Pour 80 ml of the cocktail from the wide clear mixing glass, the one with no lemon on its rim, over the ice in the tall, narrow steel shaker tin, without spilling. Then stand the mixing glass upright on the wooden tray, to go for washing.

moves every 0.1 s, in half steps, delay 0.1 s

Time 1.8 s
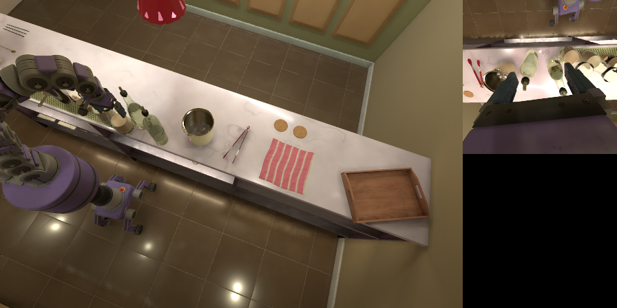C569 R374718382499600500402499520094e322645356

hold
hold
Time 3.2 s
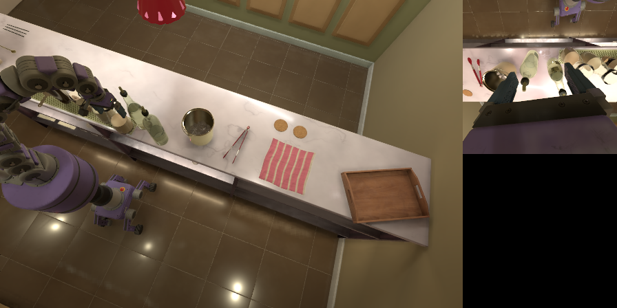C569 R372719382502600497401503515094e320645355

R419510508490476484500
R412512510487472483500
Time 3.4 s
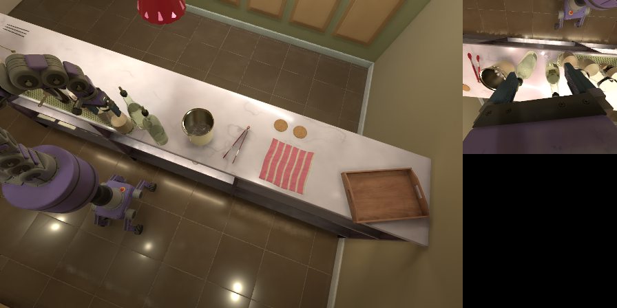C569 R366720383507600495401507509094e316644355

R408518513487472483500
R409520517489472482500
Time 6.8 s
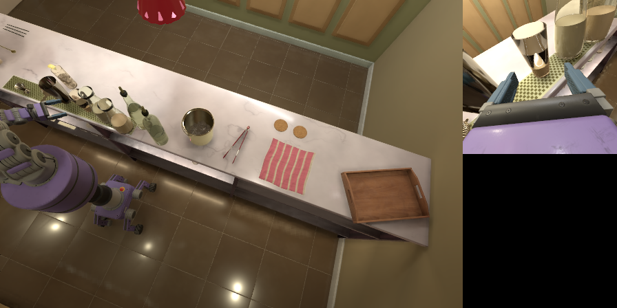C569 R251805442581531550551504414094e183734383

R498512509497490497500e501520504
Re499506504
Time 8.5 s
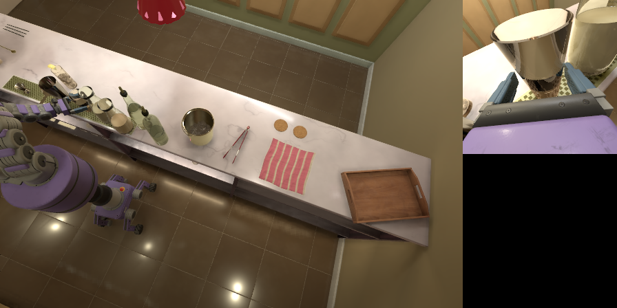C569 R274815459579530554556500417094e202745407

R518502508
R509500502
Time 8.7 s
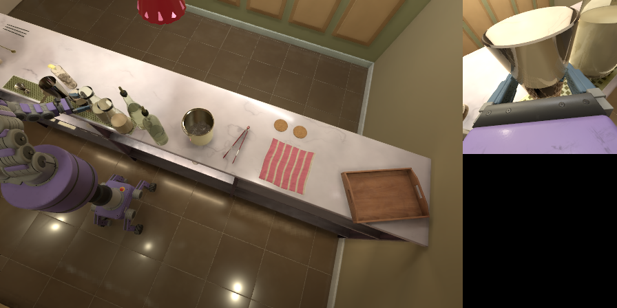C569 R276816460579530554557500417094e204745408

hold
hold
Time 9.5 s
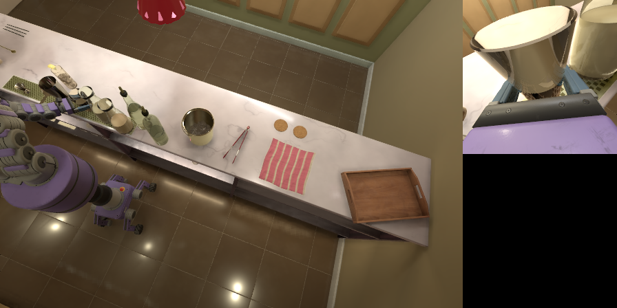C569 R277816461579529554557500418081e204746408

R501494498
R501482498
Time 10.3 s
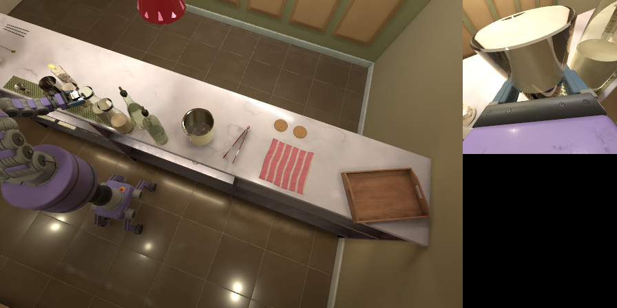C569 R275798460579529554560486421081e200728402

R484436496472490480500
R482442494472490480500
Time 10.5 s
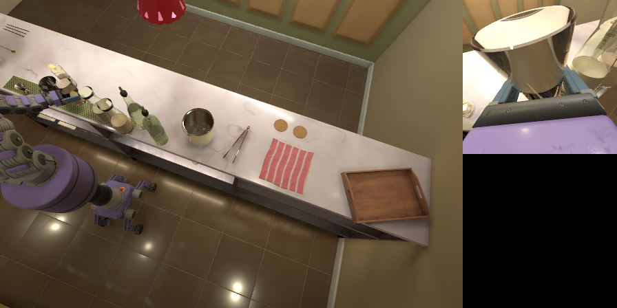C569 R273791460578530554562472426081e200721401

R480450493472490480500
R478456493472490480500
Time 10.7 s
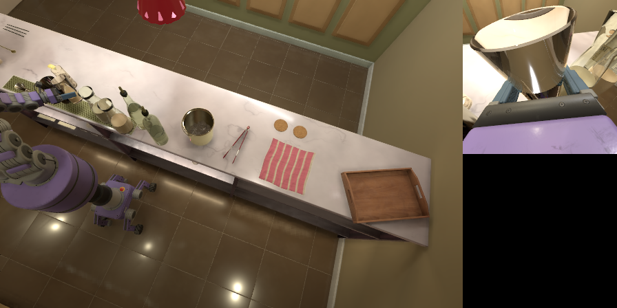C569 R271786460579530554562460433081e200715400

R473462492472490480500
R471470491472488480500
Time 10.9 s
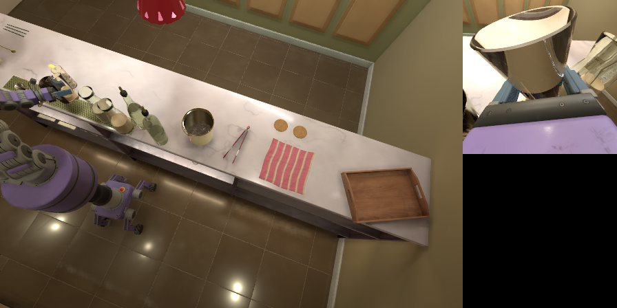C569 R268781459579530554561448440081e200710400

R468476489472488478500
R467482490472490480500
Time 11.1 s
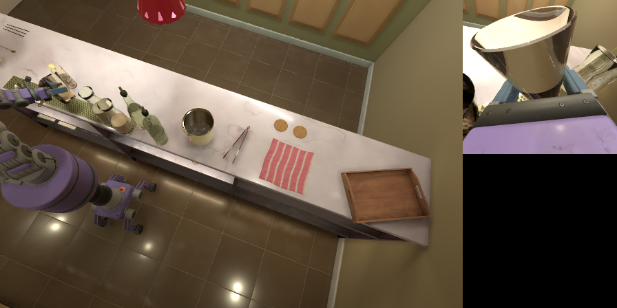C569 R264779458578530554559437449081e199707399

R465490490473490482500
R467494490477492483500
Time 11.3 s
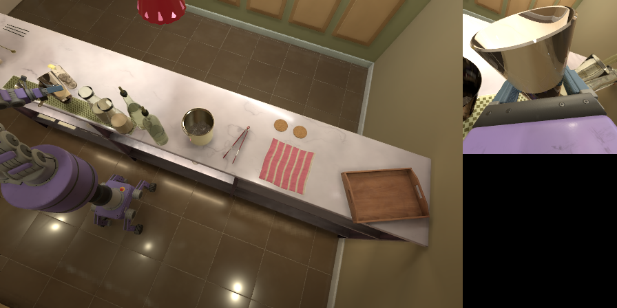C569 R260778458579530554556428459081e198705398

R471496491482494486500
R478500495487494491500
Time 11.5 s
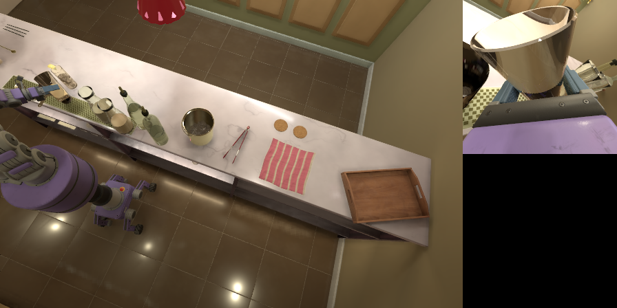C569 R256778457579529554552421467081e196705398

R489498497493496496500
hold
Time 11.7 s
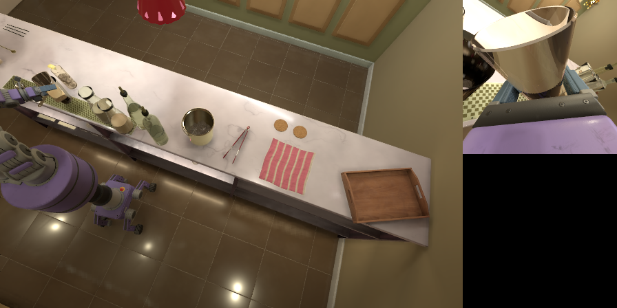C569 R254778457579529554550419471081e196705398

hold
hold
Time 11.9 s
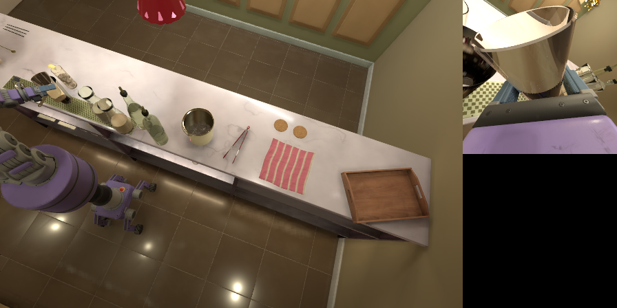C569 R254778456579530554550418472081e196705398

R501496496
hold
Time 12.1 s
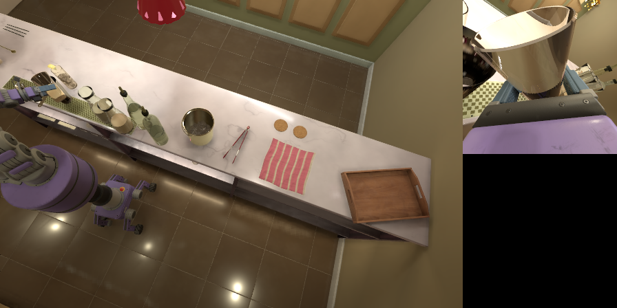C569 R254778456579530554550418472081e196705398

hold
R503494495
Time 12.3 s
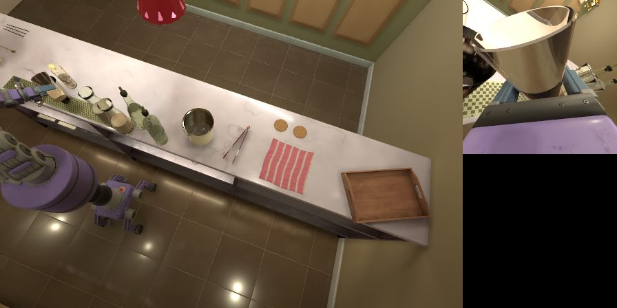C569 R254778456579530554550418472081e196705398

R502492493
hold
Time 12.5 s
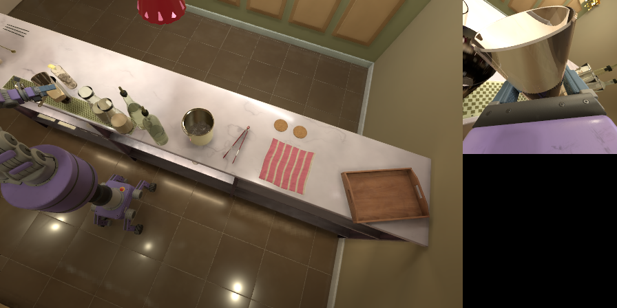C569 R254778456579530554550418472081e196705397

R501494496500500498500
R501496498
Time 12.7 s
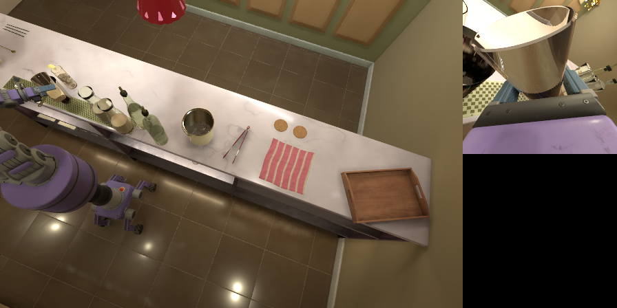C569 R254778456579530554550418472081e196705397

hold
R501498498495498497500
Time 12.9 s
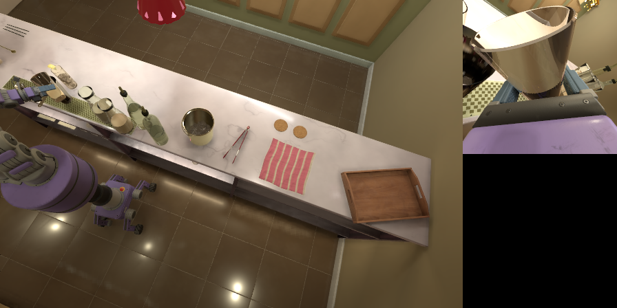C569 R254778456579529554550418472081e196705398

R500500500488496493500
R499500504483494488500
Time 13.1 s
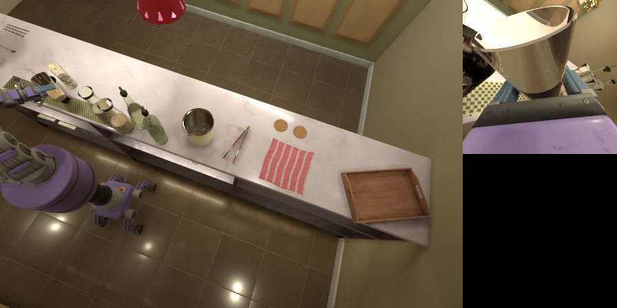C569 R254778456579530554549416475081e196705398

R499498504480492486500
R499498504480492486500
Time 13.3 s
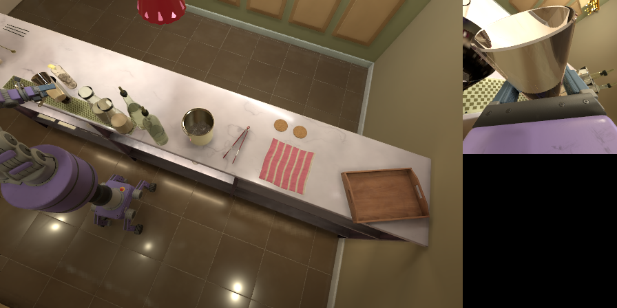C569 R254779457579530554545412482081e196706399

R499496502482492486500
R500494502485494489500
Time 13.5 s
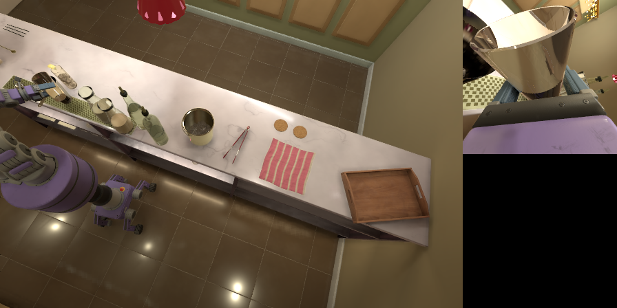C569 R253779458579529554540409491081e196706400

R502492500488496493500
R504490499490496494500
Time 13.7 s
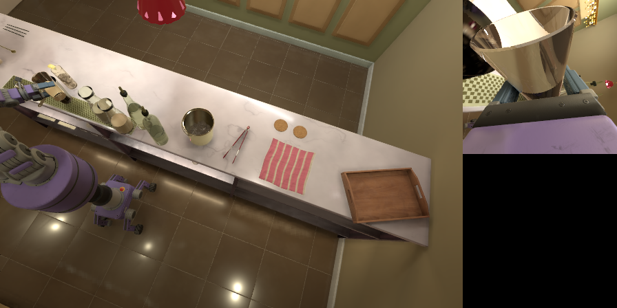C569 R253779458579529554538407495081e197706401

R502490500492496494500
R502490500492496494500
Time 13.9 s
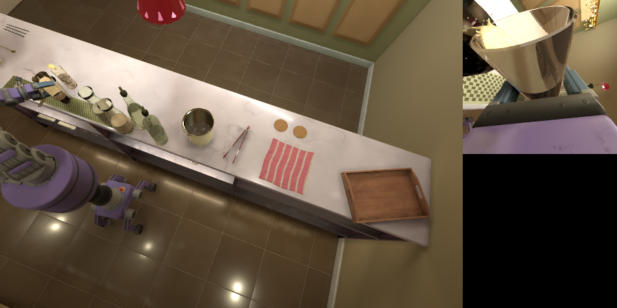C569 R253778459579530554535406500081e197705401

R502490500492498494500
R502492500493498496500
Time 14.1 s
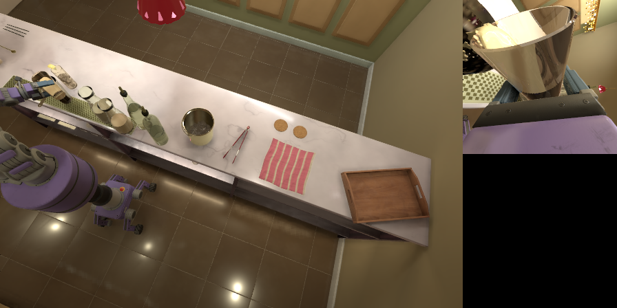C569 R253777459579529554533406504081e198704401

R502492500495498495500
R504492499495498497500
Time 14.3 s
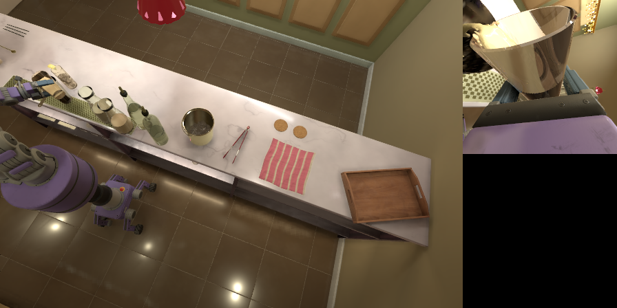C569 R253777459579530554531405506081e198704401

R502492500495498497500
hold
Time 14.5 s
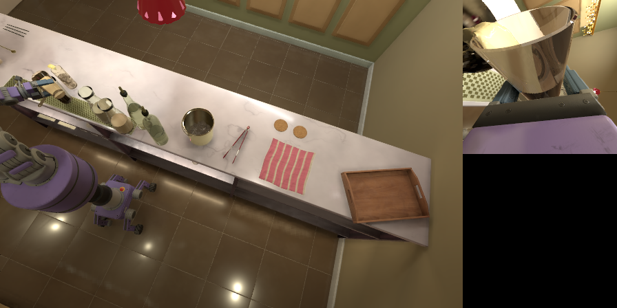C569 R253777460579530554530405509081e199703402

R501494498500500498500
R501494498500500498500
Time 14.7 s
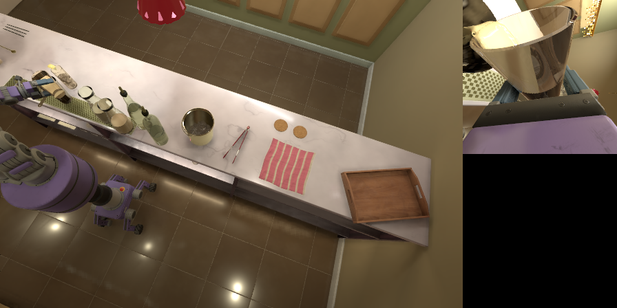C569 R253777460579530554529405510081e199703402

hold
R503494495
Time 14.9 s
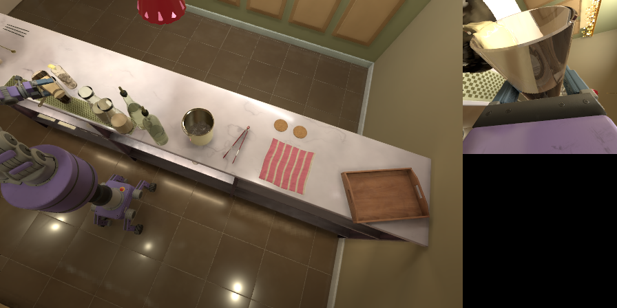C569 R253776460579529554528405510081e199703402

hold
hold
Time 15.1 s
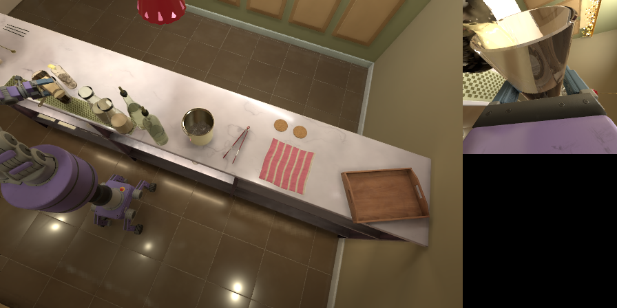C569 R253776460579529554528405510081e199703402

hold
hold
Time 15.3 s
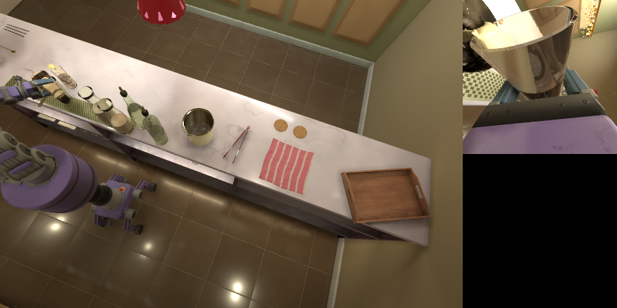C569 R253776460579529554528405510081e199703402

hold
hold
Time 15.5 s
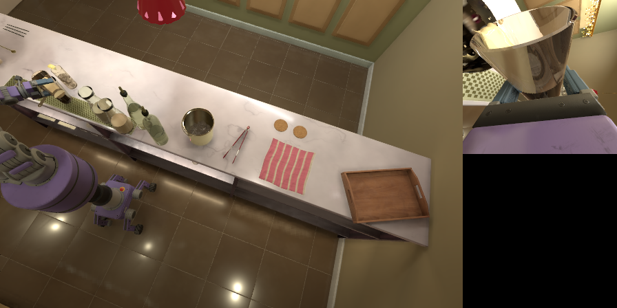C569 R253776460579529554528405510081e199703402

hold
hold
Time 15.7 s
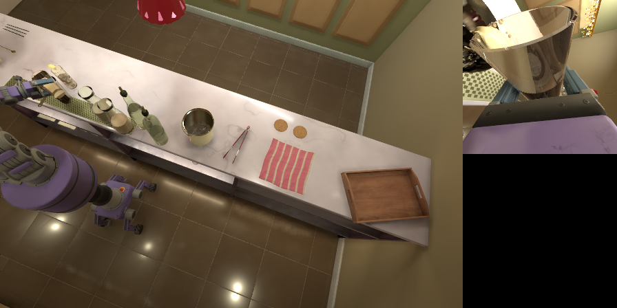C569 R253776460579529554528405510081e199703402

hold
hold
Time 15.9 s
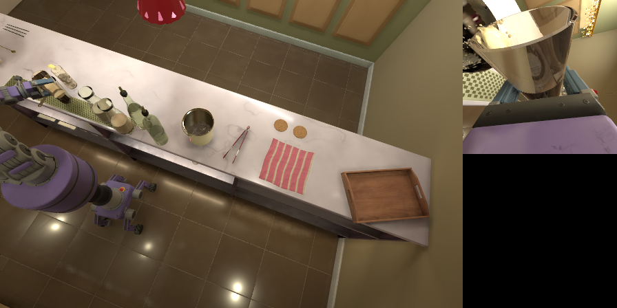C569 R253776460579529554528405510081e199703402

hold
hold
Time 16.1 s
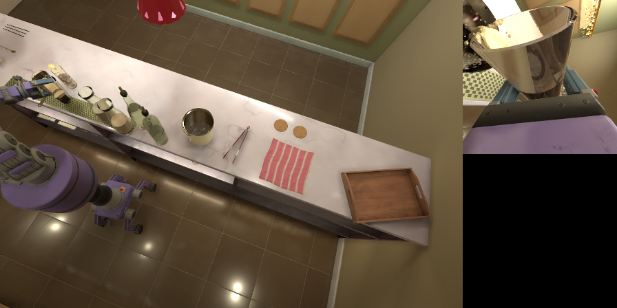C569 R253776460579529554528405510081e199703402

hold
hold
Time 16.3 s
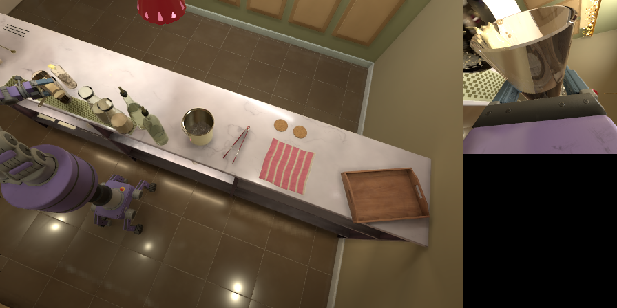C569 R253776460579529554528405510081e199703402

hold
hold
